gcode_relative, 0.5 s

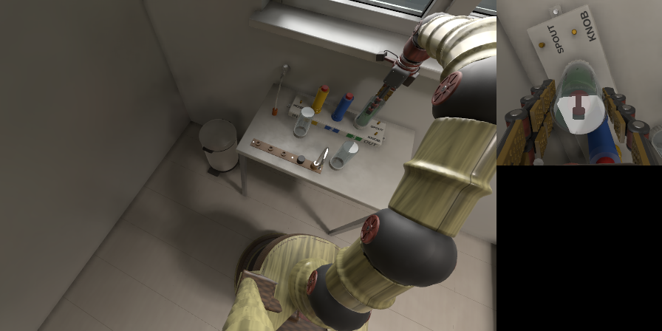R 712 -87 882, -1 0 -100, -90 44 0, 56. Base. Camera 35 209 1500, 41 13 -90, 31 -95 0

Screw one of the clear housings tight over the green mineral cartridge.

G91 G1 X0.1 Y0.1 Z-0.5 A0.1 B0.3 C-0.2 S67.4
